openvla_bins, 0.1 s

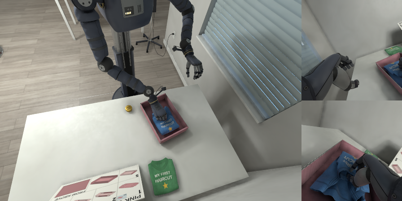R 90 124 954, 23 67 71, 45 58 -68, 2, tips 15 35 124, 16 60 124, 7 44 70, -10 41 63, -22 39 57. L 269 -159 900, 1 92 39, -48 -34 81, 46, tips 15 -16 124, 21 -77 126, 4 -77 125, -12 -78 121, -28 -80 109. Base. Camera 1677, 5 -53 -85

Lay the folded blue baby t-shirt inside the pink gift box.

128 128 128 128 128 128 0 128 130 127 128 126 127 128 128 128 128 128 128 128 128 128 128 128 128 128 128 128 123 128 128 128 128 128 128 128 128 128 128 128 128 128 128 128 128 128 128
